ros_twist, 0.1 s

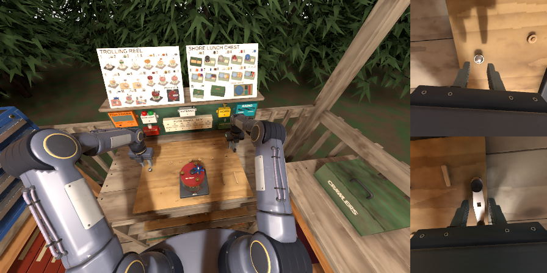R 640 -280 25, 0 -1 -100, 1 -100 1, 37. L 530 250 75, 0 0 -100, -17 -99 0, 32. Base. Camera 55 -11 723, 71 -10 -70, -14 -99 0

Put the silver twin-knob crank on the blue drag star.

right_twist: {linear: {x: 0.000, y: -0.004, z: -0.005}, angular: {x: 0.00, y: 0.00, z: 0.00}}
right_gripper: {position: 0.000}
left_twist: {linear: {x: 0.000, y: 0.000, z: 0.000}, angular: {x: 0.00, y: 0.00, z: 0.00}}
left_gripper: {position: 0.032}
cmd_vel: {linear: {x: 0.000, y: 0.000}, angular: {z: 0.00}}
